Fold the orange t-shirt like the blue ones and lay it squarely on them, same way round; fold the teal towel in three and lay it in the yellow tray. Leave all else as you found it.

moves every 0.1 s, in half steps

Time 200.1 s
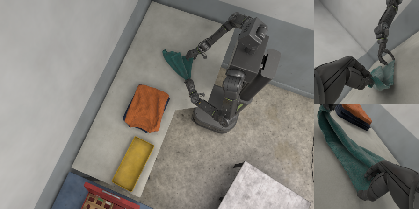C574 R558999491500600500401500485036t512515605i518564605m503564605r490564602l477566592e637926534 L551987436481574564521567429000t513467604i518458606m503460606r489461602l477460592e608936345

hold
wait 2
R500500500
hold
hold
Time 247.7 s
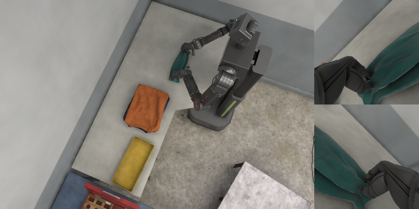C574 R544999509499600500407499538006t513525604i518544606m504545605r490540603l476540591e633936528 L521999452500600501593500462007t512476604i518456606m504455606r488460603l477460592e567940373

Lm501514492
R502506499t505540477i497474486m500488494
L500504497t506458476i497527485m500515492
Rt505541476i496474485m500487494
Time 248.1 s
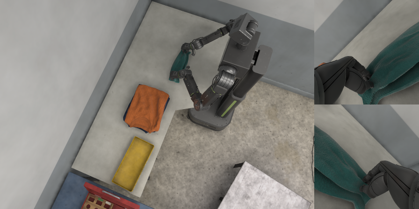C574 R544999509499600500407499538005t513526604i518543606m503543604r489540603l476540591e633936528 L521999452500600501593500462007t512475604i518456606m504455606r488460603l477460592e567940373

Ri496474485m502487494 Lt507457476
Rt506542476 Li496527485m502516492
R503504500 L500506497
hold
R503506500
Lt506457475
hold
hold
L500504500
hold
L502506499
hold
R503504500
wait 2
L499504498
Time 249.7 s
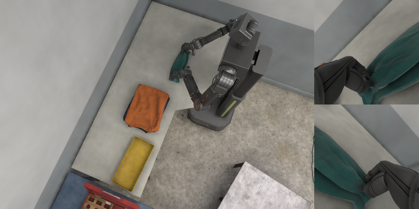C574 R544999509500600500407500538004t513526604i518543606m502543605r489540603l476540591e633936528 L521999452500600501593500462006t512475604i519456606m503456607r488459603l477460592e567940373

R502496499 L499496498
R500484500501500502500 L497484500500500503500
R499468498 L496468498
R499454498502500506500m502487493 L495454497501500504500i495528484m502516491
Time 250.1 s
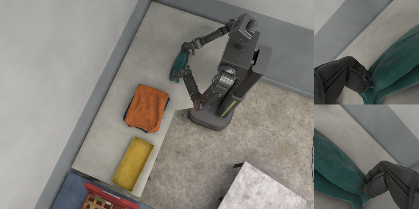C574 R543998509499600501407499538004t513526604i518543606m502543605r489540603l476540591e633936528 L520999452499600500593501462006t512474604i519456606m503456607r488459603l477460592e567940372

R499446496502502506500 L493444495502500506500
R499442493504502507500 L495440494504500507500
R498446491504502507500 L495444491502502509500
R497450490504500507500 L495448488
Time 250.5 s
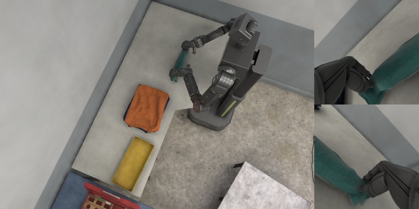C574 R543990508495600502408494539004t514527604i519543606m504543606r490540603l476540591e635935530 L519989451495600502592505462006t512474604i519456606m502456607r488459603l477460592e566939369

R497454487502498506500 L497454487502502506500
R497456484502498506500 L497458484502500506500
R499458480502498506500 L497460481504502507500e493486472
R501460476502498506500 L498460476504502507500
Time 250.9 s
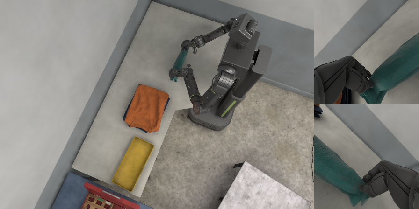C574 R542982505492600504408491538004t514527604i519543606m504544606r490540603l476540591e635935530 L518982449491600503592509461006t512474604i519456606m502456607r488459603l477460592e566937366

R500462472502496506500 L497460471504502507500
R499462467504496507500e495502497 L499462467t506457475
R501462463502496509500 L498464463502500506500
R501464460 L498464460502502506500
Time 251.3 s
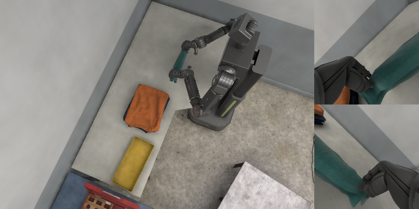C574 R542976500487599505407487535004t514527604i519544606m504544606r490540603l476540591e635935529 L518976443488599505591513461005t512474604i519456606m502455607r488459603l477460592e565934359

R501466455501498507500 L497464456504502507500
R503468451502496506500 L500466453504502507500
R502468446504496507500 L499468449504502507500
R504470442504496507500 L499470446504502507500
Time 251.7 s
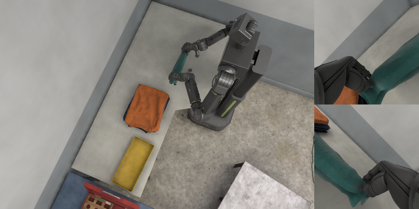C574 R542971492484599506407483534004t514527604i519544606m504544606r490540603l476540591e634937525 L517971436484599507590517460005t513474604i519456606m502455608r488459603l477460592e566930351

R504472439504498507500e494524455 L500472440502502506500
R503472435501496507500e501528439 L500474438502500506500
R503474432501496507500e507530424 L499476433502500506500
R504478429501496507500e514530413 L501478432502502506500
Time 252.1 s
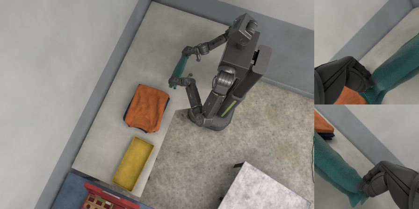C574 R542967482480598506407479532004t514528604i519544606m504544606r490540603l476540591e634942517 L516967425481598509589521460005t513473604i519456606m502455608r488459603l477460592e567922341

R505480425504498507500e519528401 L501480429504502507500
R507484424504498507500e524524391 L501482426502502509500m503517490
R507486424502498506500e525516393 L501484423
R507490427502498506500 L504488427502500506500
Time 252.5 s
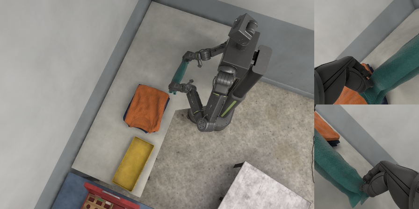C574 R543964469476597508408475530004t514528604i519544606m504544606r490540603l476540591e637946500 L516964413477597510588525459005t513473604i519456606m502455608r488459603l477460592e568910330

R506492435502498506500i495472484 L504492436501502504500m503517490
R505494449 L504496452501502504500i495528484
R506496469500498503500 L503498472
R504498486 L503498487
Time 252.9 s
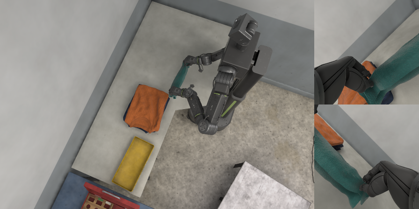C574 R543963461475596509408473529004t514528604i519544606m504544606r490540603l476540591e638946491 L516963406476596511587527458005t513473604i519455606m503455608r488459603l477460592e569899324

hold
hold
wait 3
R503500503
hold
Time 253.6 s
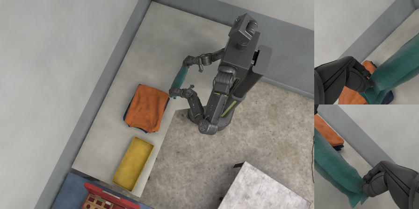C574 R543963461474596508408473529004t514528604i519544606m504544606r490540603l476540591e638946491 L517963405476596511587527458005t513473604i519455606m503455608r488459603l477460592e569898324

hold
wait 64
B500501500
B501506501
B503515502
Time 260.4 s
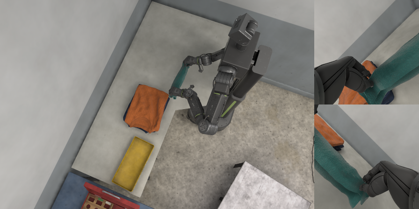C574 R543963460474596508408473529004t514528604i519544606m504544606r490540603l476540591e637946490 L516963404475596511587527459005t513473604i519455606m503455608r488459603l477460592e569899323

B505525503
B507534503
B508542504
B510549505
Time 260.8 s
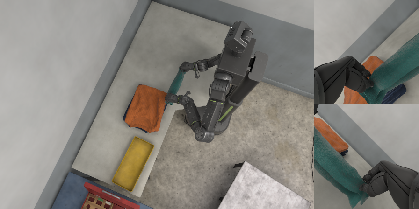C574 R534963446474596508408473528004t514528604i519544606m504544606r490540603l476540591e630946479 L508963390475596511587527460005t513473604i519455606m503455608r488459603l477460592e562899311

B511554506
B512558507
B512561507
B512562507
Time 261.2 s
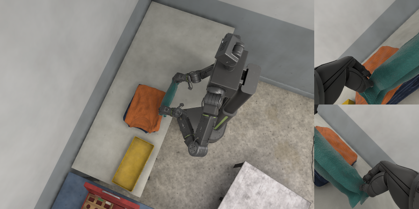C574 R520963423474596507407473526004t515528604i519544606m504544606r490540603l476540591e616946459 L495963366475596510588527461005t513473604i519455606m503455608r488459603l477460592e552898289

B511561507
Ri495472484 B511559507
B511555506
B510550505
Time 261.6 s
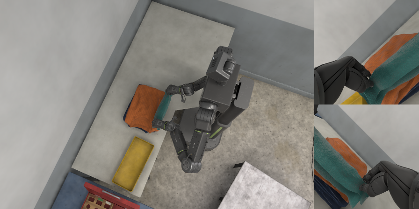C574 R507963399474596507407473524004t515528604i519544606m504544606r490539603l476540591e602946437 L484963342475596510589527463005t513473604i519455606m503455608r488459603l477460592e541899267

B508543505
B507535504
B506526503
B504517502
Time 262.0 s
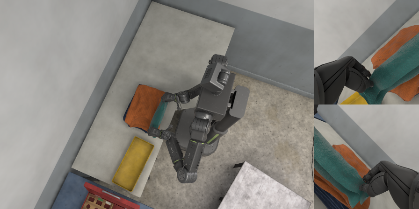C574 R500963386474596507406473523004t515528604i519544606m504544606r490539603l476540591e594946424 L477963329475596510589527464005t513473604i519455606m503455608r488459603l477460592e535899252

B501508501
B501506501
B503511501
B506520502
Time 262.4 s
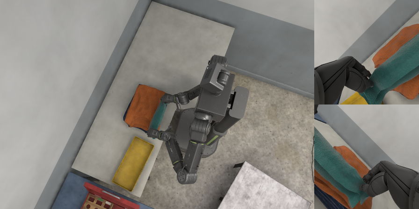C574 R499963384474596506407473523004t515528604i519544606m504544606r490539603l476540591e591946420 L476963327475596509589527464005t513473604i519455606m503455608r488459603l477460592e533899249

B508529503
B511537505
B513545505
B515551506
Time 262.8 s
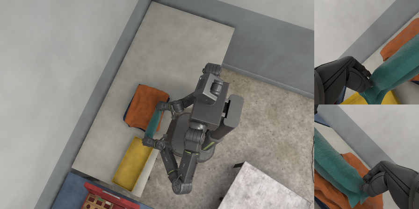C574 R488963368474596506406473522004t515528604i519544606m504544606r490539603l476540591e582946408 L466963310475596509590527465005t513473604i519455606m503455608r488459603l477460592e526898235

B516555506
B517558507
B517561507
B517563507
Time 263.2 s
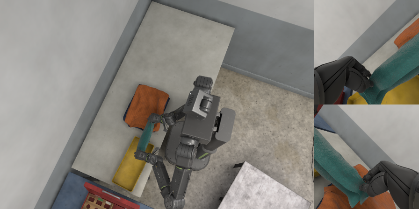C574 R474963344474596505406473520004t515528604i519544606m504544606r490539603l476540591e567946386 L453963286475596509591527467005t512473604i519455606m503455608r488459603l477460592e515898213

B517562507
B517560507
B516557507
B515552506
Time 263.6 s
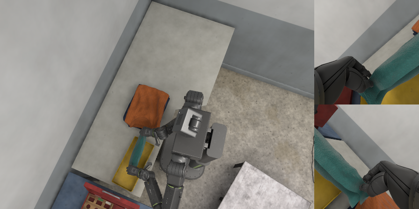C574 R462963323474596505405473518003t515528604i519544606m504544606r490539603l476540591e553946364 L442963264475596508591527469005t512473604i519455606m503455608r488459603l477460592e503899190

B514546505
Li495528484 B512540504
B509533504
B506524503
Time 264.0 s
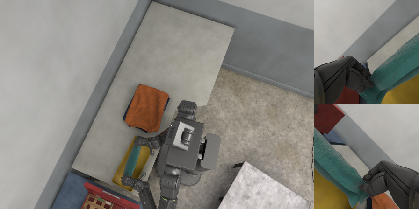C574 R452963306474596505405473517003t515528604i519544606m504544606r490539603l476540591e543946349 L433963248474596508592527470005t512473604i519455606m503455608r488459603l477460592e496899174

B504515502
hold
hold
hold
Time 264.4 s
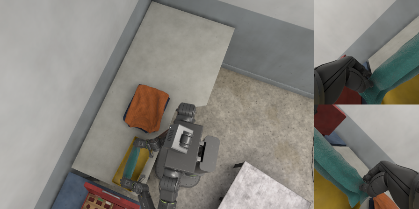C574 R451963303474596505405473516003t515528604i519544606m504544606r490539603l476540591e541946346 L432963244474596508592527470005t512473604i519455606m503455608r488459603l477460592e494899170

hold
hold
hold
hold
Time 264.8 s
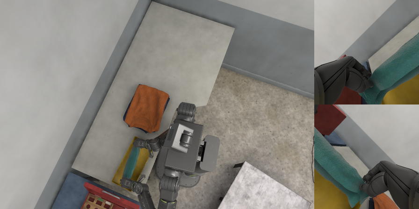C574 R451963303474596505405473516003t515528604i519544606m504544606r490539603l476540591e541946345 L432963244474596508592527470005t512473604i519455606m503455608r488459603l477460592e494898170

hold
hold
hold
hold
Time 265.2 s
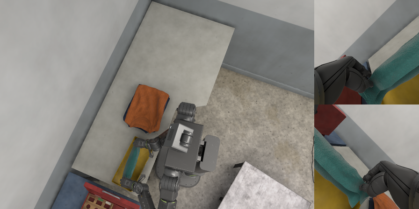C574 R451963303474596505405473516003t515528604i519544606m504544606r490539603l476540591e541946345 L432963244474596508592527470005t512473604i519455606m503455608r488459603l477460592e494899170

hold
Le514510501
L503498503e540534508
Le568556516
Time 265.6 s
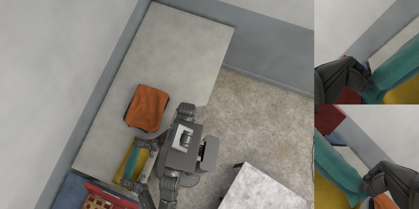C574 R451963303474596505405473516003t515528604i519545606m504544606r490539603l476540591e541946345 L432963244474596508592527470005t512473604i519455606m503455608r488459603l477460592e496900171

Le588574528
Le599582540
Le603586555
Le602586569
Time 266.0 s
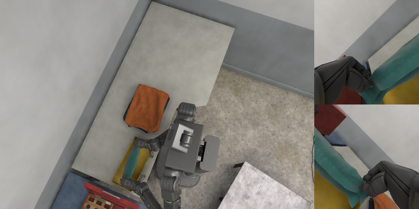C574 R451963303474596505405473516003t515528604i519544606m504544606r490539603l476540591e541946345 L432963244475596508592527470005t512473604i519455606m503455608r488459603l477460592e511913176

Le596584581
Le589582595
Le582580608
Le570574616
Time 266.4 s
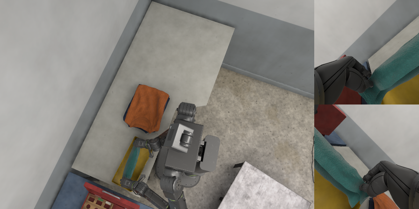C574 R451963303474596505405473516003t515528604i519545606m504544606r490539603l476540591e541946345 L432963244475596508592527470005t512473604i519455606m503455608r488459603l477460592e525926190

Le550552591
hold
hold
hold
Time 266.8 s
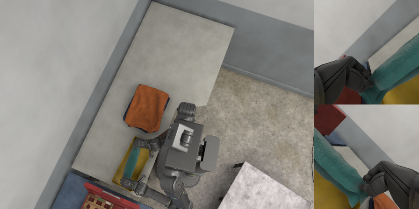C574 R451963303473596505405473516003t515528604i519545606m504544606r490539603l476540591e541946345 L432963244474596508592527470005t512473604i519455606m503455608r488459603l477460592e532932202

hold
hold
R504504502499502498500 L500504503499500498500
R508512501499506496500 L497512505497502497500
R511522501498510494500 L492522506495504494500
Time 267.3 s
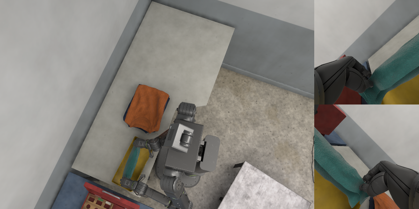C574 R451964303474597505405474517003t515528604i519545606m504544606r490539603l476540591e541946345 L432964244475597507592526470005t512473604i519455606m503455608r488459603l477460592e531933202

R514530498498514491500e520498465 L489530509494504492500
R514536498497518490500e529496450 L488536510492504491500
R516540497497520487500e527496449 L489540512492506491500
R514542498495520488500 L491540510491506489500
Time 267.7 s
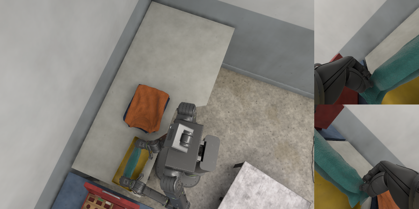C574 R453970302480598505406480526004t515528604i519544606m504544606r490539603l476540591e545946338 L430970246480598504592520467005t512473604i519456606m503455608r488459603l477460592e527935202

R513542500495520488500 L492542509493506488500
R510544499497520487500 L494542508493506488500
R506542501497518487500 L495542507493506488500
R504542502495512488500 L498542504494504489500
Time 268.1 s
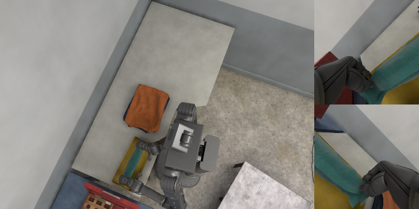C574 R455976302487599505408486536004t514527604i519544606m504544606r490539603l476540591e545945333 L429976247486599501592514463005t513473604i519456606m503455608r488459603l477460592e522936203

R501542502495506488500 L498542501494502489500
R503544503495502491500 L500544503495500491500
R501544502495502491500t505541475 L500542503495500491500
R500542503496500493500 L500542503496500493500
